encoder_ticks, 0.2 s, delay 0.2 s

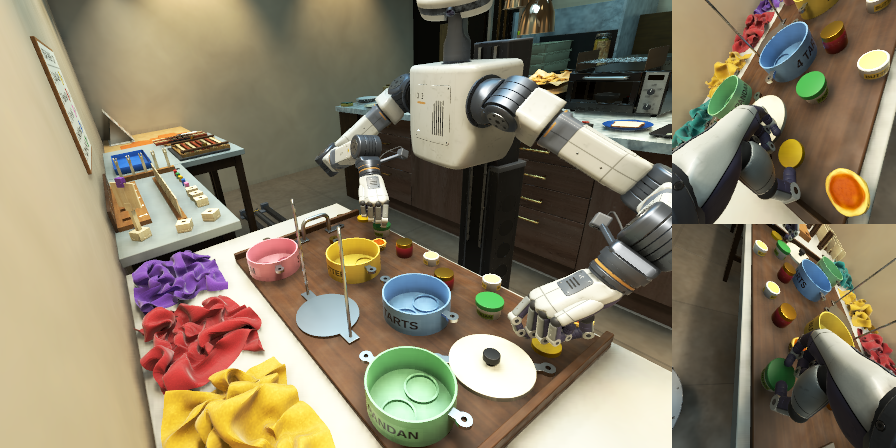R joints 50 22 -72 125 47 -76 20, 348 74 43, 0 0 -100, 32 95 0, 12, tips 17 28 107, 17 66 108, 6 44 70, -10 41 62, -21 40 56. L joints -39 51 54 99 91 -79 -53, 319 576 31, 0 0 -100, -87 49 0, 32, tips 16 -15 108, 16 -79 109, 6 -44 74, -10 -41 66, -22 -39 60. Torso joints 636. Base. Camera 768 867 488, -31 -85 -43, -92 38 -10
2618,2293,1230,3474,2577,1182,2275,12,17,28,107,17,66,108,6,44,70,-10,41,62,-21,40,56,1609,2624,2668,3172,3081,1151,1445,32,16,-15,108,16,-79,109,6,-44,74,-10,-41,66,-22,-39,60,636,0,0,2048

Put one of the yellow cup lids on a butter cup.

2667,2350,1242,3441,2807,1246,1986,33,16,14,109,16,79,110,6,44,74,-10,40,65,-21,39,58,1610,2617,2635,3155,3077,1183,1421,32,15,-15,108,16,-80,109,6,-44,75,-10,-41,66,-22,-40,59,636,0,0,2048
